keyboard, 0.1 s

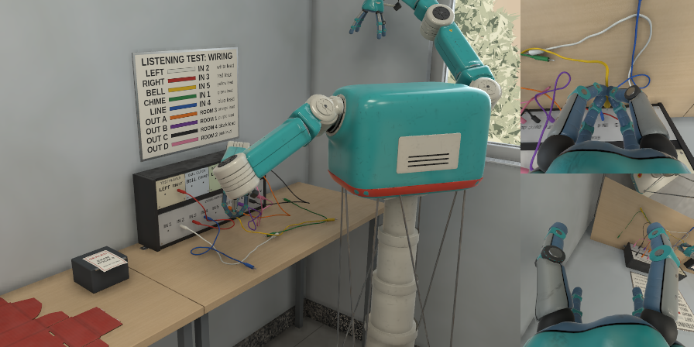R 403 37 1951, -13 98 12, -91 -7 -40, 126, tips 0 -73 123, 72 0 123, 0 72 123, -72 0 123. L -88 596 1529, -8 99 11, -4 11 -99, 4, tips 0 6 121, 7 0 122, 0 -11 124, -12 0 124. Base. Camera 1485, 0 29 96, 100 1 0

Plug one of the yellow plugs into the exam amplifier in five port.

L> d4 f9 w24 q1 x4
